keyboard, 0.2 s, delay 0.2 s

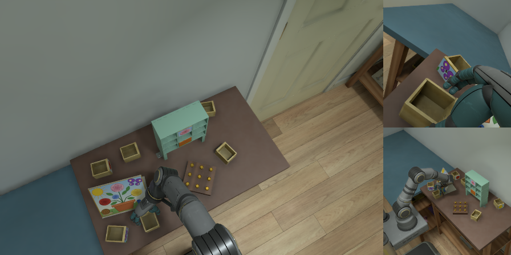R -133 1052 118, 10 97 -23, -91 -1 -41, 62, tips 13 2 105, 20 76 105, 5 77 105. Base. Camera 1098, 2 91 41, 100 -2 0

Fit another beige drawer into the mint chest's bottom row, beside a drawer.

> x13 thumb 0 3 0 index 0 -3 0 middle 0 -3 0
